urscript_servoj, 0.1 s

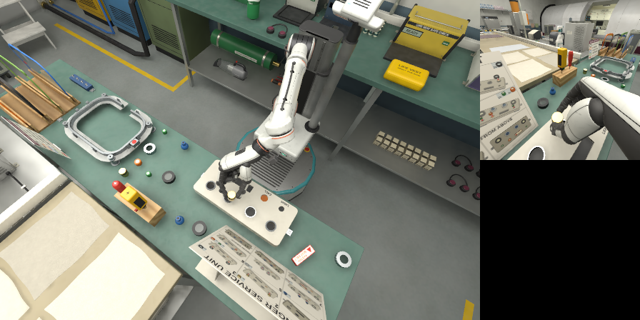R joints -19 -4 102 -60 62 93, 664 94 135, 48 24 -84, 46 -89 1, 13, tips 21 43 176, 21 91 177, 9 64 89, -14 61 80, -31 60 72. Torso joints 272. Base. Camera 902 294 926, -41 -28 -87, -58 81 1
servoj([-0.3399, -0.0713, 1.7753, -1.0397, 1.0893, 1.6309])
rq_move(230)
set_thumb([0.021, 0.043, 0.176])
set_index([0.021, 0.091, 0.177])
set_middle([0.009, 0.064, 0.089])
set_ring([-0.014, 0.061, 0.080])
set_little([-0.031, 0.060, 0.072])
set_torso([0.272])
set_base([0.000, 0.000, 0.0000])

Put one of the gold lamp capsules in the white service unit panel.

servoj([-0.4148, -0.0449, 1.7342, -1.0221, 1.0979, 1.6131])
rq_move(255)
set_thumb([0.023, 0.053, 0.173])
set_index([0.023, 0.081, 0.175])
set_ring([-0.014, 0.060, 0.080])
